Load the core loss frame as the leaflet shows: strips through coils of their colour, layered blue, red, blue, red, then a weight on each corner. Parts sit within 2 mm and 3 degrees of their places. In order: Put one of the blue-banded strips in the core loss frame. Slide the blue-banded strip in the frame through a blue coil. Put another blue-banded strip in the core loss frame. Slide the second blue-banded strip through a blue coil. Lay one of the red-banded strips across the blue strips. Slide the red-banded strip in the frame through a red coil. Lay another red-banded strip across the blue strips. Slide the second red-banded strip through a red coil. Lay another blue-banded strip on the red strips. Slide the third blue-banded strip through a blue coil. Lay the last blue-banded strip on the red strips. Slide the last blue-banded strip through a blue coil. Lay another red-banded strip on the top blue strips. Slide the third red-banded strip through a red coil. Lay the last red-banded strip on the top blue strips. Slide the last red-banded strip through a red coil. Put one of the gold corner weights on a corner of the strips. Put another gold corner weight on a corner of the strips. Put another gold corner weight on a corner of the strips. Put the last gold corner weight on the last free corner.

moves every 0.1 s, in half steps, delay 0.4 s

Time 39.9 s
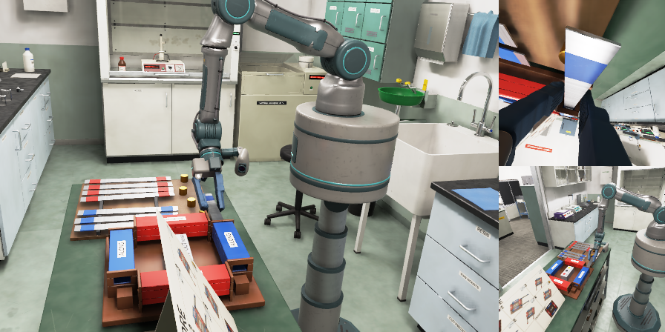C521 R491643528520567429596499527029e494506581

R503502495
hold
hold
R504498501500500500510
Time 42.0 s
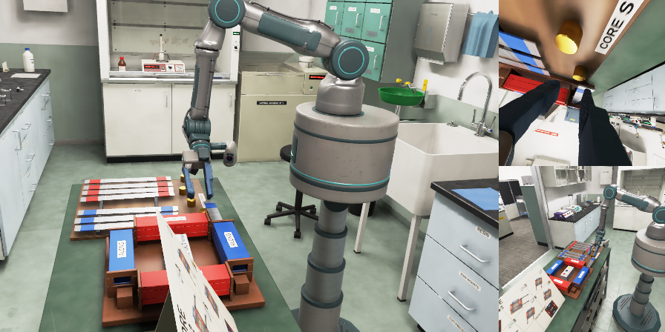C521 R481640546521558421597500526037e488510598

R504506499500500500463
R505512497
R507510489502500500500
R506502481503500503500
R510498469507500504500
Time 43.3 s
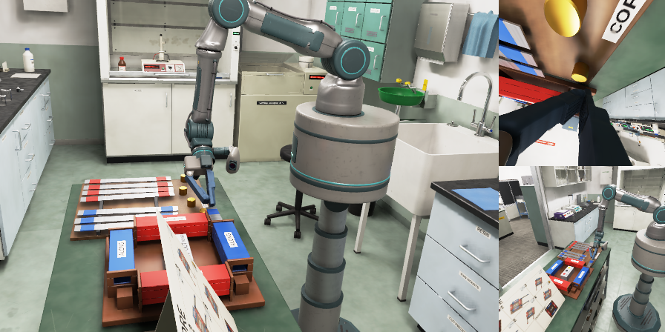C521 R484643536520564426597500526000e491509588

R516498453506500502500
R514498460
R511498472501500502500
R507498481
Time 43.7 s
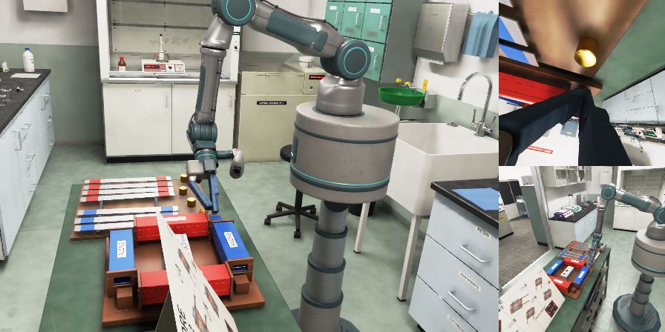C521 R487643525519568429597500526000e495507578

R505498487500500500500
R504498495
hold
hold
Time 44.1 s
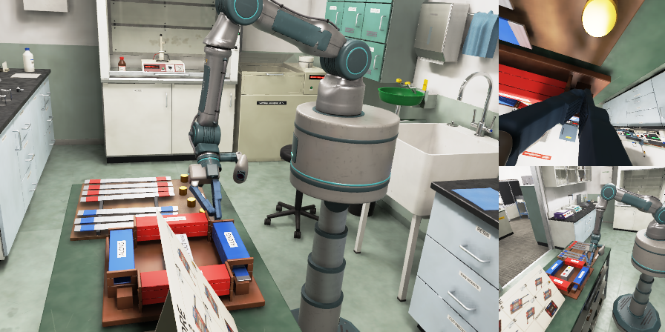C521 R489643516518571432597500526000e498505570

R501490511
R499482520498500500500
R497466522494500499500
R498458518492500498500
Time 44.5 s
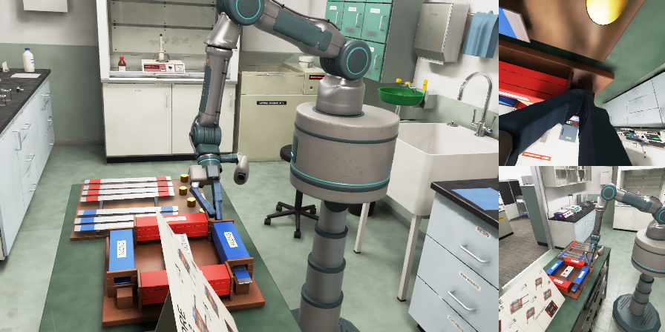C521 R489643514519571432597500526000e499505569

R499464512494500499500
R500478508496500499500
R501488504
hold
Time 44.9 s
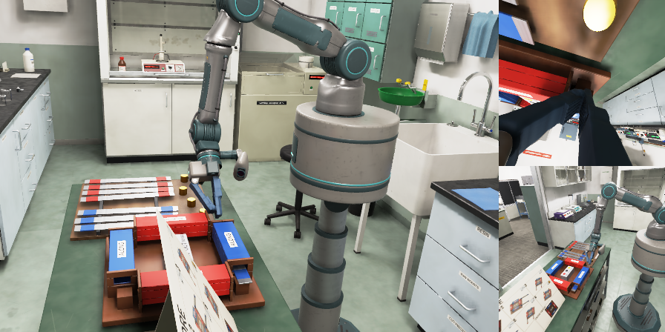C521 R489640517519569431597500526000e499503572

hold
hold
R493496502500508500534
R480492505500518500500
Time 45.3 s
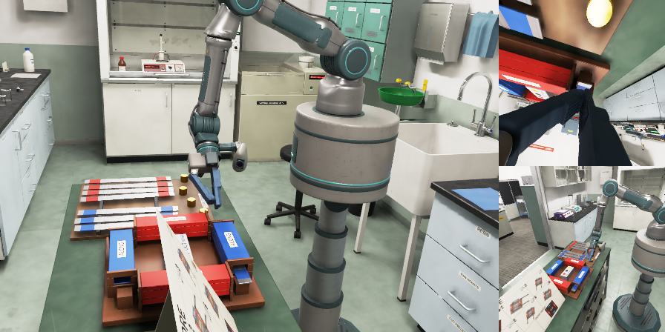C521 R488635519519567428597500526000e499500575

R469490510500526502500
R461490512500534502500
R458492512500538500500
R457496513500538500500
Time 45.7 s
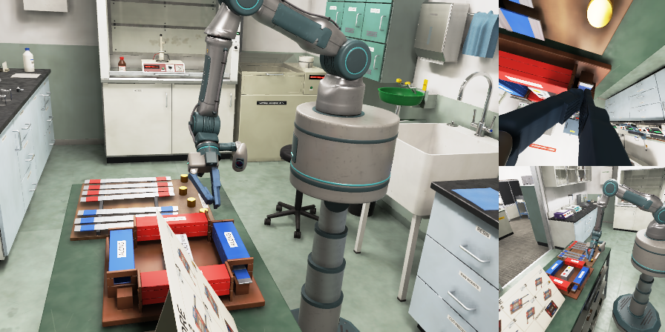C521 R488635519518567428597500524000e499500575

R456500512500538500500
R457502514500538502500
R458504513500538502500
R458506514500538502500
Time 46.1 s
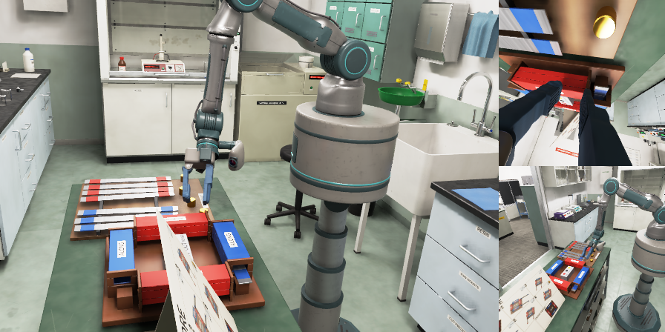C521 R478634521498567426600500497034e499497577

R456510515500538500500
R456510514500538500500
R458510513501538502500
R459510514499538503500
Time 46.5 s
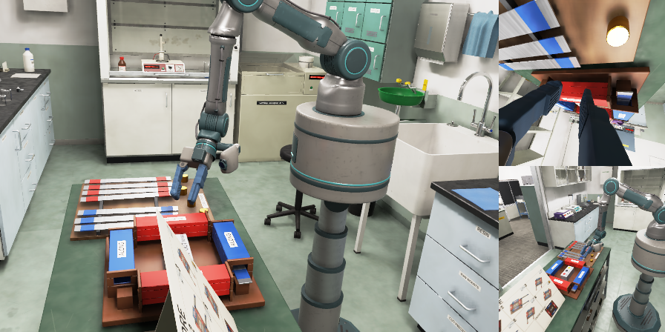C521 R468635523478567429595500470034e499498576

R459512517499540503500
R458512517501540502500
R456510514500538500500
R459510515500538500500
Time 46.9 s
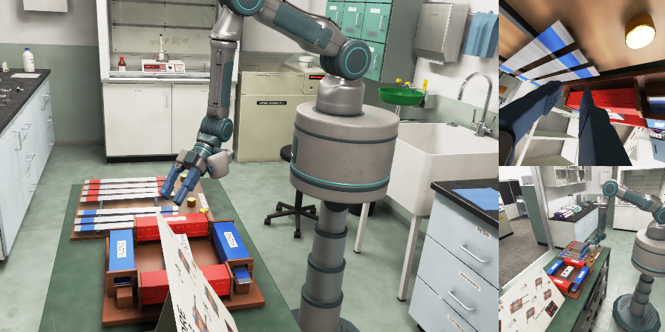C521 R460637526461567437585500448034e500500573

R459510517502538501500
R458508516500538503500
R460508514501538503500
R462510515500538500500
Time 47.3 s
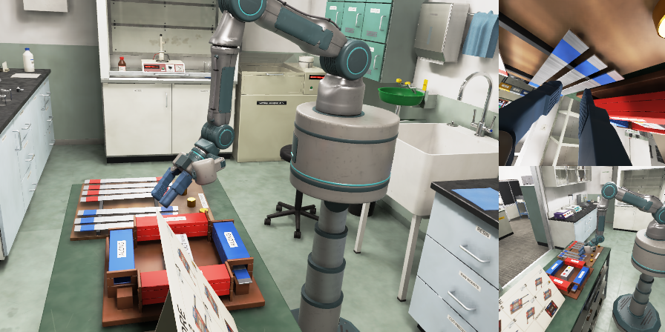C521 R450640529445567450567500426034e500503568

R464508514500536500500
R470506512502530501500
R481504509501520502500
R490500506499510502500
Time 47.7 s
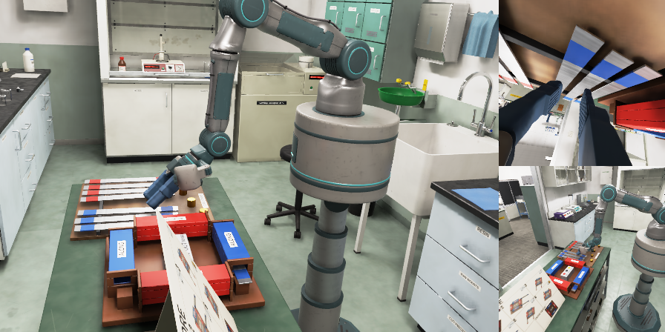C521 R440644533432567470541500409034e502507563

R497498503500504500500
R502496502500502500500
hold
hold
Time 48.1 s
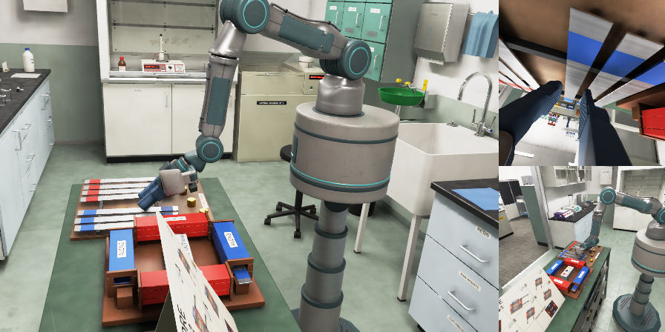C521 R434645535428567483524500403034e503510559

hold
R502502502500498500500
R502506502
R502508502500498500500
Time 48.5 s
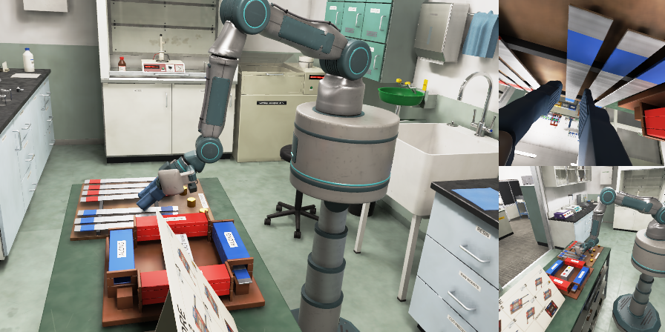C521 R434645535428567484522500402034e503510559

R501508504
R501508506500498500500
R500506508
R500506508
R500506508
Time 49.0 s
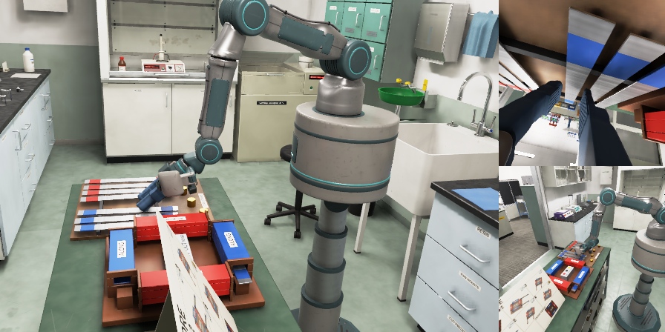C521 R434647535428567483522500403034e502512559

R500508506
R501508504
R503508503
hold
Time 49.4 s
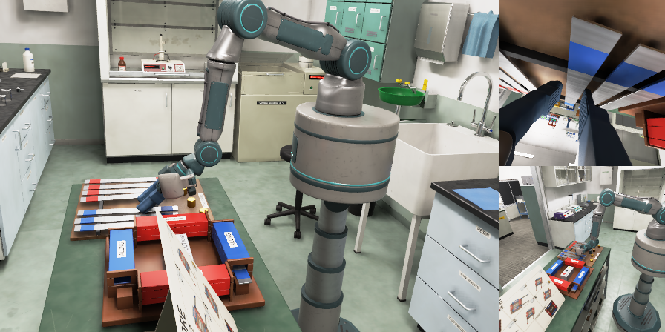C521 R433649536428567483523500403034e501514560

hold
hold
R502500500500500500466
hold
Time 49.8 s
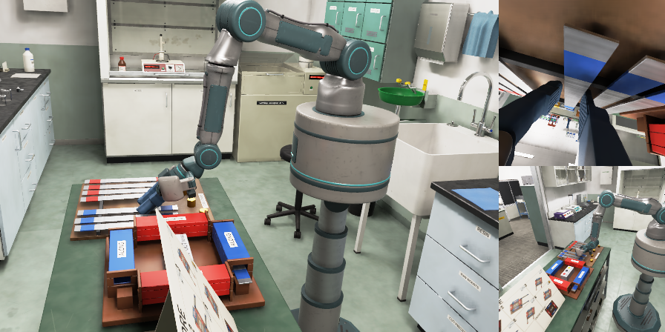C521 R433651537428567483524500403034e500516560

hold
hold
hold
R501494502
R501484502
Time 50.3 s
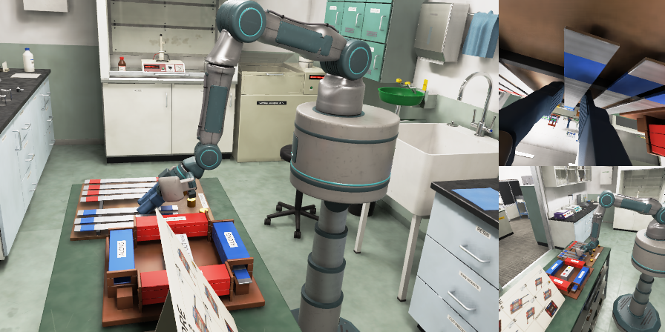C521 R433651537428567483523500403030e500516560

R501468502
R504454501
R504454501
R504466501
R500480502
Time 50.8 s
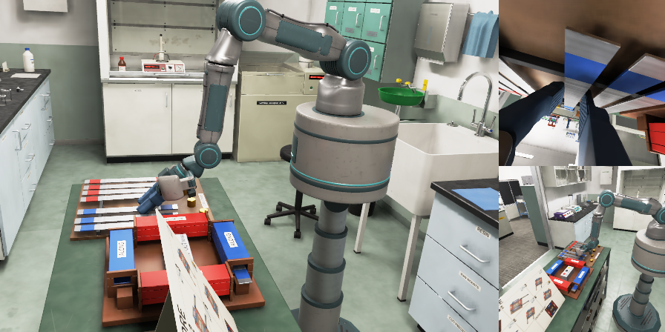C521 R433651537428567483524500403029e500515560

hold
R501494502500500502500
hold
hold
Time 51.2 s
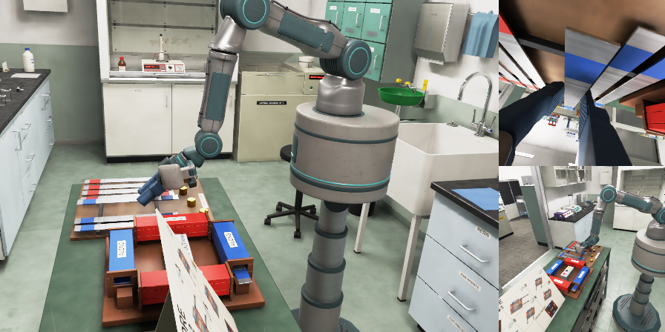C521 R434643537428567483524500403029e502508561

R502496500500494502500
R498494500500486502500
R496494501500478500500
R494490500500470500500
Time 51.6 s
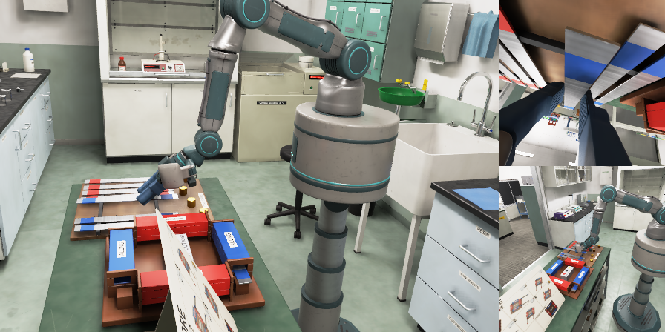C521 R433642537428567483524500403029e502507561

R493490502500464500500
R493490501500462500500
R493490501499462502500
R493490500499462502500
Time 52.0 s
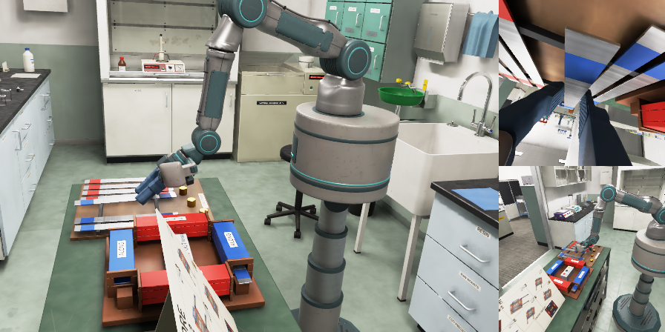C521 R433642537430567476533500405029e501507564

R493490500498460499500
R494490500498460499500
R494490503499462501500
R494490503499462501500
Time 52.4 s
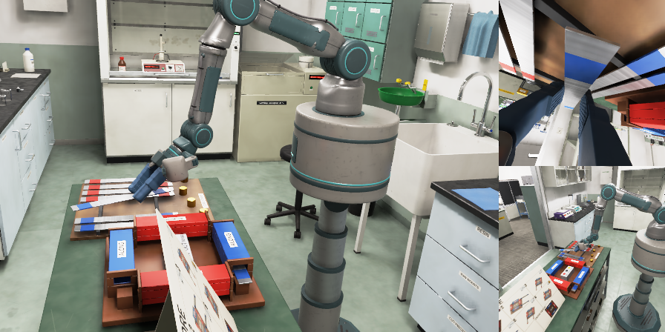C521 R430640536440567456560501420029e496506574

R494490502500462500500
R494490502500462500500
R495490503498464501500
R495490503498464501500
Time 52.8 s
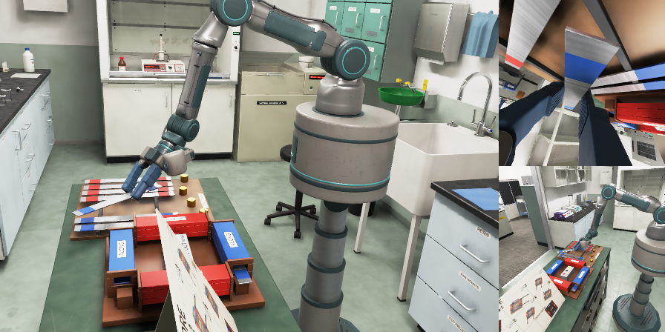C521 R429639536453567442578500438029e492507583

R495490504500462500500
R495494504500462500500
R495494505499462502500
R497496505498462502500
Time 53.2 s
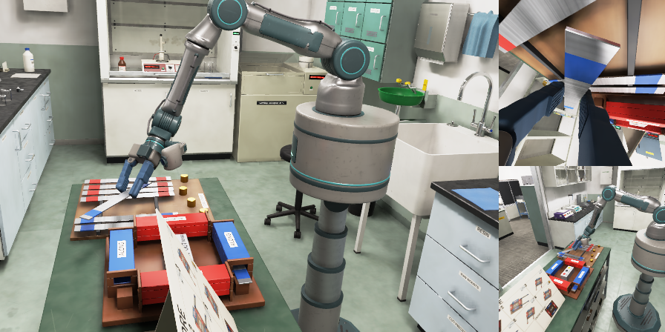C521 R427638536472567431592500462029e490511590

R496496504500464500500
R496498504500464500500
R496502504500466502500
R498510504498470502500
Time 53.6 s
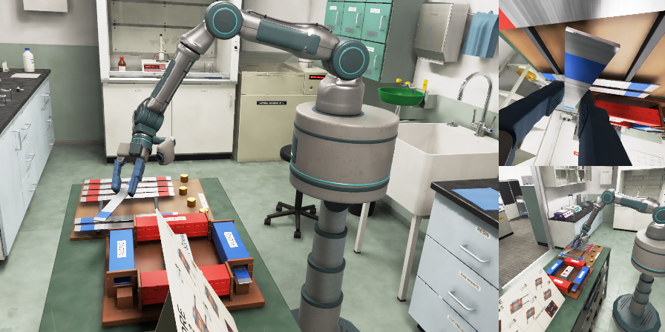C521 R425637537495567426600501494029e487517594

R501514494498480500500
R506518481
R511512474
R510504478
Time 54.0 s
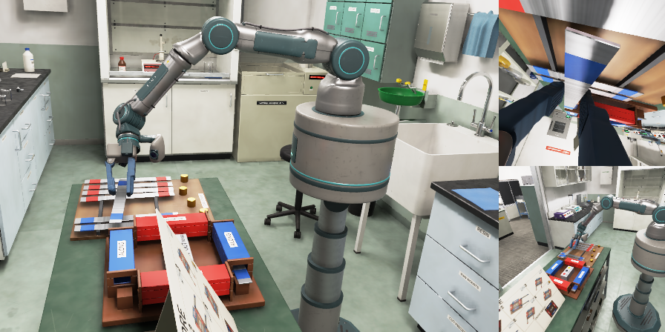C521 R424638537515568428598500520029e485528595

R507498487
hold
hold
R504494501
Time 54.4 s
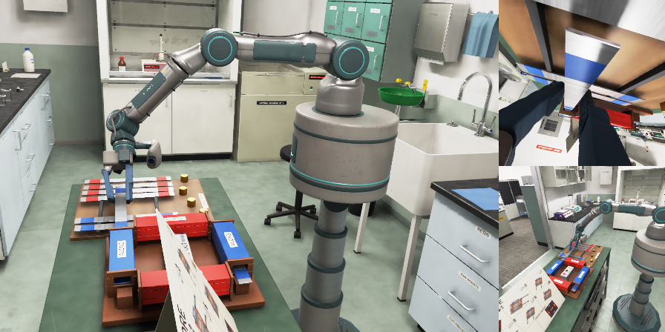C521 R425642533519567429597500526029e484537593

R505496495
R506496491500498500500
R505498489
R504496491
hold
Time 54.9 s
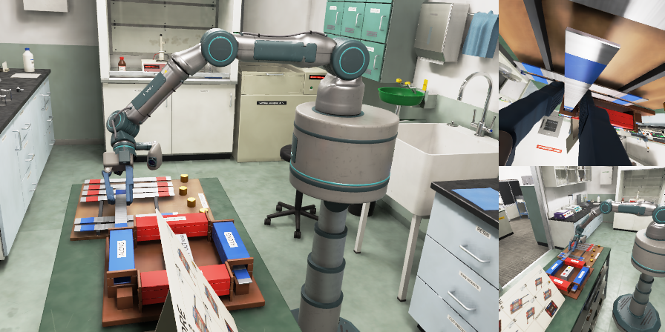C521 R425642532519567428597500526029e484537592

R504494501
hold
hold
hold
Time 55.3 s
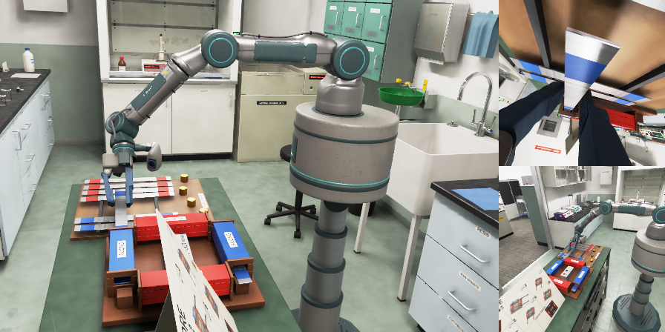C521 R426643530520567429596500527029e485537590

R504496499
R505496495
R506494493
R505494495
R505494495
R505496497
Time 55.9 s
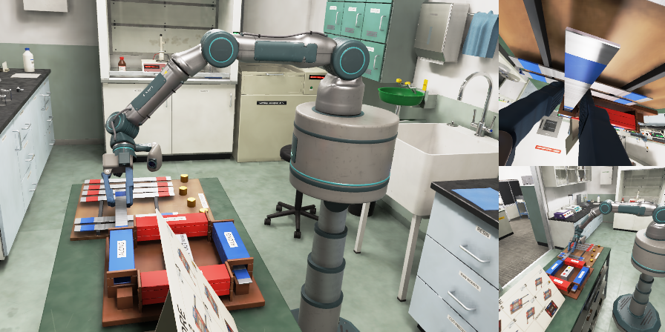C521 R426643529520567429596500527029e485537590

R504496499498500500500
hold
hold
hold
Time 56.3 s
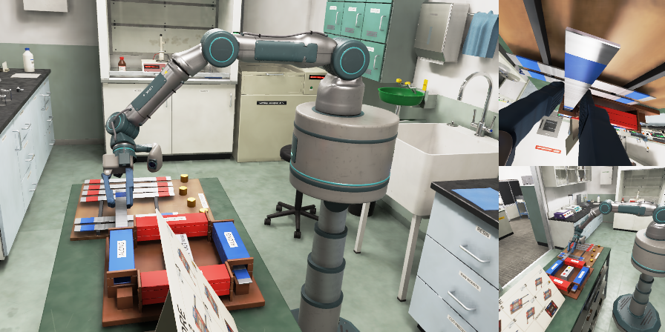C521 R426643527520567429596500527029e485537589

hold
hold
R504494501
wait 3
R508496483
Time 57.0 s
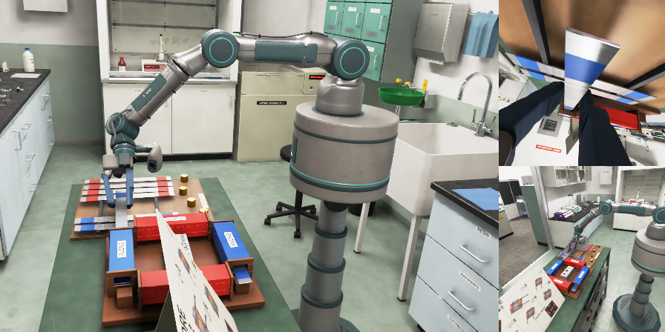C521 R427643527520567428596500527029e485537589

R513496464
R519496449
R520494443
R520496441
R517496444
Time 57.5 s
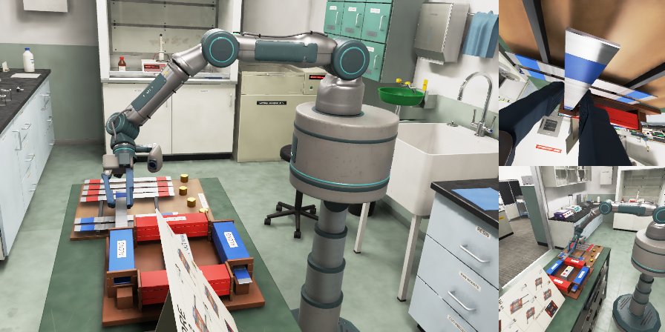C521 R427642527520567428596500527029e485537588

R515500454
R512502466
R509502480
R507500487
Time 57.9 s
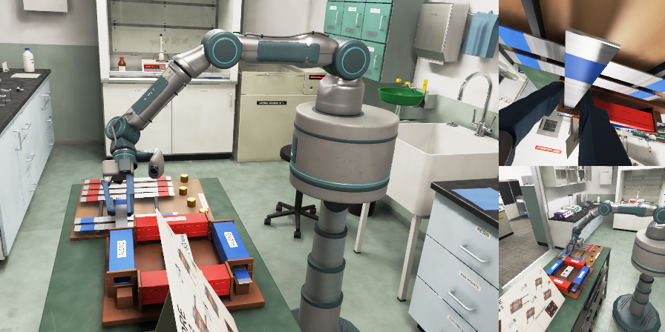C521 R430643515520567429596499527029e487537581

R505500495
hold
hold
R503496503500500500510
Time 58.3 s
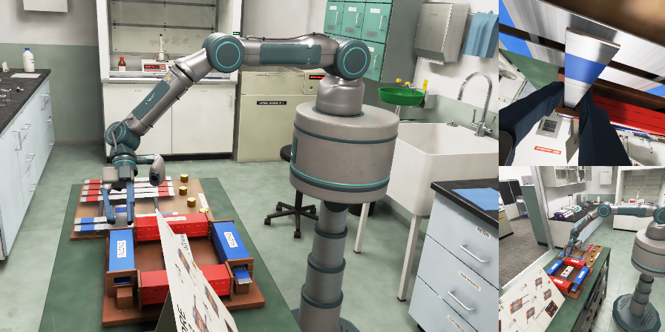C521 R432644505520567429596499527029e489539576

R503496503500500500508
hold
hold
R503496503
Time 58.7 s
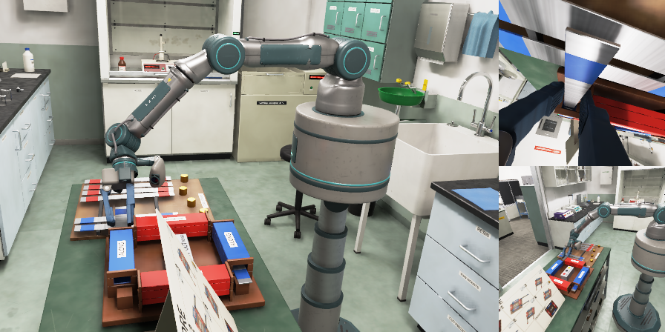C521 R433644504520567428596500527029e489540576

R503486513
R500476527
R489468545498500501500
R481470557494500499500
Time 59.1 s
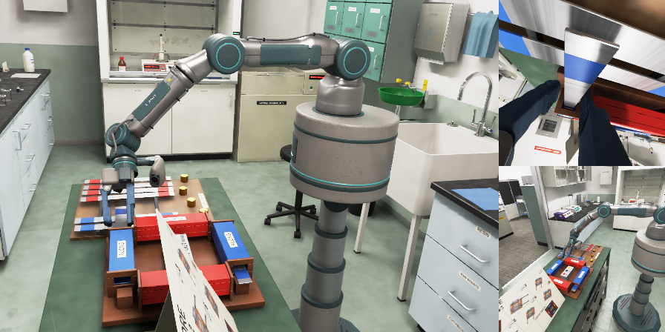C521 R433644505520567428596500527037e489539576

R466480567490500497500
R459492570488500497500
R463502569486500496500
R472506561488502497500
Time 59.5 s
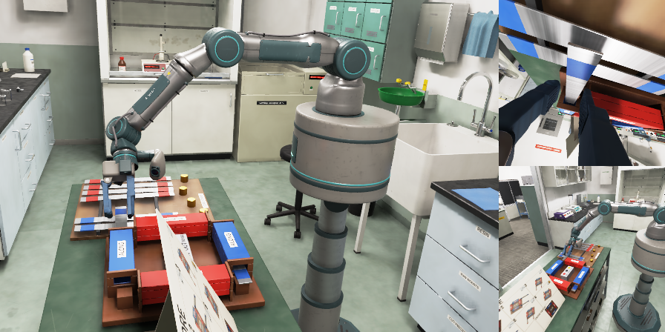C521 R431640511520566428596500527037e488535579

R483508543492502498500
R494506525
R502504511
hold
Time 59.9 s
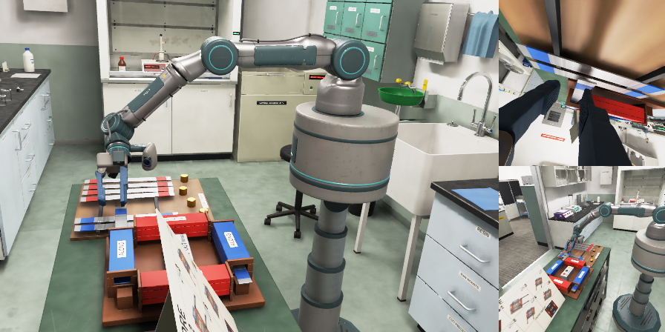C521 R423639526521559422596500527037e485542590

hold
R504502501500500502463
R505508497
R507508489
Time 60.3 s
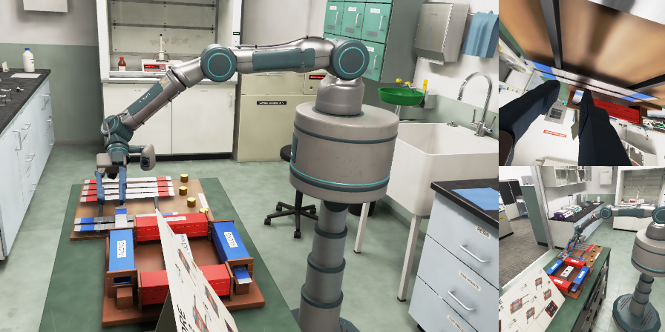C521 R421641530521557421597500526037e484549594

R508502481502500501500
R512498472506500502500
R514496464510500503500
R516496459512500503500
R516496457512500503500
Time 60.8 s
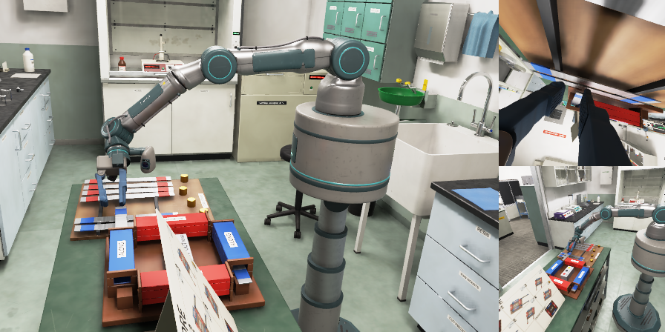C521 R421643529521557421597501526019e484550593

R516498455510500503500
R517498453508500502500
R517496453506500502500
R519496451505500503500
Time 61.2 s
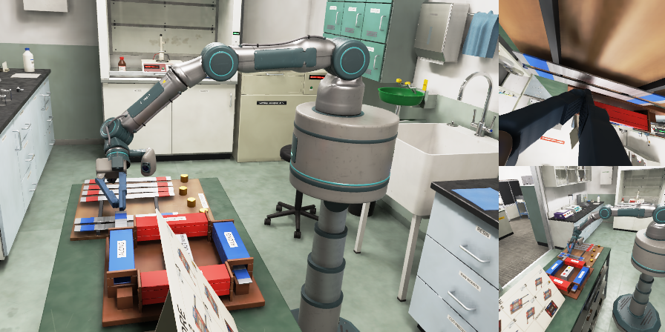C521 R423643522520562424597500526000e485546588

R518498453505500503500
R517498453506500502500
R515498461504500501500
R512498470
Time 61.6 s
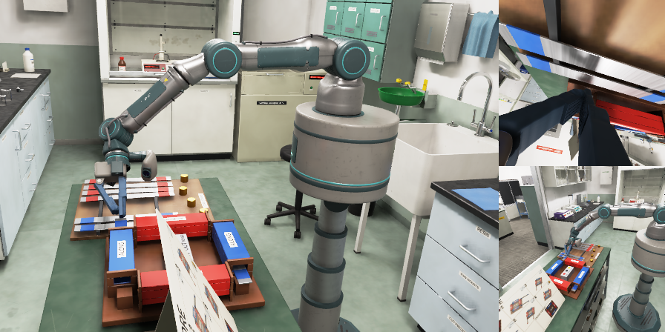C521 R426643511519567429597500526000e487543580

R510496480
R507496489500500500500
R505496495
hold
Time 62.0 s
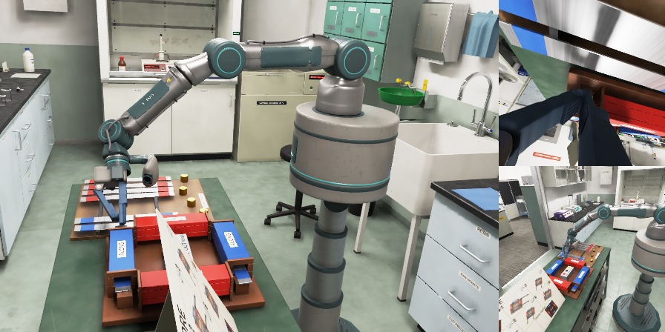C521 R428643501518570431596500526000e490542574

hold
hold
R504498501
R504498499
